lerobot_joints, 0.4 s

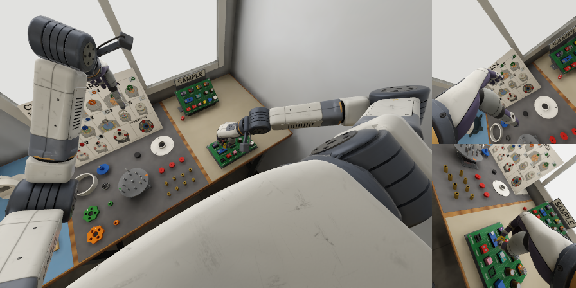R joints 17 75 -54 124 42 -34 22, 392 -263 79, 0 0 -100, 81 59 0, 0, tips 15 37 124, 16 59 125, 7 45 63, -10 41 57, -22 41 51. L joints 58 4 -39 95 17 -108 42, 609 17 336, 0 0 -100, -100 0 0, 96, tips 15 12 123, 21 -106 124, 4 -106 125, -13 -107 122, -28 -104 102. Torso joints 792. Base. Camera 107 -36 688, 44 -27 -86, -53 -85 0
{"right_j1.pos": 16.8, "right_j2.pos": 75.2, "right_j3.pos": -54.5, "right_j4.pos": 123.5, "right_j5.pos": 41.7, "right_j6.pos": -33.8, "right_j7.pos": 22.0, "right_grip.pos": 0, "right_thumb_x.pos": 15.1, "right_thumb_y.pos": 36.8, "right_thumb_z.pos": 123.9, "right_index_x.pos": 15.8, "right_index_y.pos": 58.7, "right_index_z.pos": 124.7, "right_middle_x.pos": 6.9, "right_middle_y.pos": 44.5, "right_middle_z.pos": 63.1, "right_ring_x.pos": -9.6, "right_ring_y.pos": 41.5, "right_ring_z.pos": 56.5, "right_little_x.pos": -21.7, "right_little_y.pos": 41.1, "right_little_z.pos": 51.1, "left_j1.pos": 57.7, "left_j2.pos": 3.7, "left_j3.pos": -39.1, "left_j4.pos": 94.6, "left_j5.pos": 16.6, "left_j6.pos": -108.1, "left_j7.pos": 41.8, "left_grip.pos": 100, "left_thumb_x.pos": 15.1, "left_thumb_y.pos": 12.0, "left_thumb_z.pos": 123.1, "left_index_x.pos": 21.1, "left_index_y.pos": -105.6, "left_index_z.pos": 124.2, "left_middle_x.pos": 4.0, "left_middle_y.pos": -106.2, "left_middle_z.pos": 125.3, "left_ring_x.pos": -12.5, "left_ring_y.pos": -106.9, "left_ring_z.pos": 121.5, "left_little_x.pos": -28.1, "left_little_y.pos": -104.4, "left_little_z.pos": 102.2, "t1.pos": 792.3, "forward.pos": 0.0, "left.pos": 0.0, "turn_left.pos": 0.0}

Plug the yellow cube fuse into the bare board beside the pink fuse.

{"right_j1.pos": -2.5, "right_j2.pos": 79.3, "right_j3.pos": -45.0, "right_j4.pos": 128.4, "right_j5.pos": 8.1, "right_j6.pos": -44.0, "right_j7.pos": 73.1, "right_grip.pos": 0, "right_thumb_x.pos": 16.2, "right_thumb_y.pos": 48.4, "right_thumb_z.pos": 120.1, "right_index_x.pos": 17.7, "right_index_y.pos": 48.8, "right_index_z.pos": 121.3, "right_middle_x.pos": 6.9, "right_middle_y.pos": 44.5, "right_middle_z.pos": 63.0, "right_ring_x.pos": -10.6, "right_ring_y.pos": 42.3, "right_ring_z.pos": 55.6, "right_little_x.pos": -21.5, "right_little_y.pos": 41.5, "right_little_z.pos": 51.1, "left_j1.pos": 57.8, "left_j2.pos": 3.7, "left_j3.pos": -39.2, "left_j4.pos": 94.5, "left_j5.pos": 16.6, "left_j6.pos": -108.0, "left_j7.pos": 41.8, "left_grip.pos": 100, "left_thumb_x.pos": 15.0, "left_thumb_y.pos": 12.0, "left_thumb_z.pos": 123.1, "left_index_x.pos": 21.1, "left_index_y.pos": -105.6, "left_index_z.pos": 124.2, "left_middle_x.pos": 4.0, "left_middle_y.pos": -106.2, "left_middle_z.pos": 125.3, "left_ring_x.pos": -12.6, "left_ring_y.pos": -106.9, "left_ring_z.pos": 121.5, "left_little_x.pos": -28.2, "left_little_y.pos": -104.4, "left_little_z.pos": 102.2, "t1.pos": 792.3, "forward.pos": 0.0, "left.pos": 0.0, "turn_left.pos": 0.0}
